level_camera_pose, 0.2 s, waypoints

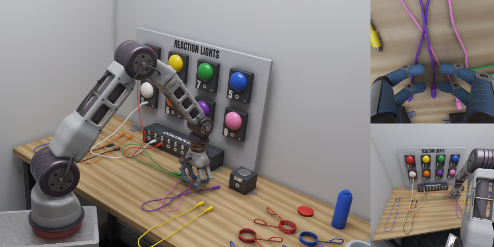R 104 874 1474, 1 100 0, -69 0 72, 23, tips 18 -19 131, 18 19 130, -18 19 130, -18 -19 130. Base. Camera 893, 3 39 92, 100 -8 0
R526718619501600500431500572023t500500500i500500500m500500500r500500500 B500500500

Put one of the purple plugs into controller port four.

R530721622501600500432500573022t500499500
